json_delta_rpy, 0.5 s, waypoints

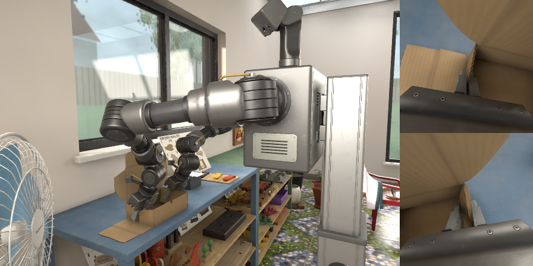R 597 -72 38, 58 0 -81, -1 -100 0, 23. L 591 141 20, 49 0 -87, 0 -100 0, 3. Base. Camera -152 871 447, 52 -85 -10, -86 -52 -1

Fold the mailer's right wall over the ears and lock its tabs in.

{"right": {"position": {"x": -0.2, "y": -2.8, "z": -31.4}, "rotation": {"roll": -0.3, "pitch": 0.6, "yaw": 0.0}, "grip": 0.19}, "left": {"position": {"x": 0.8, "y": 0.3, "z": -12.2}, "rotation": {"roll": -0.1, "pitch": 0.2, "yaw": -0.1}, "grip": 0.03}}
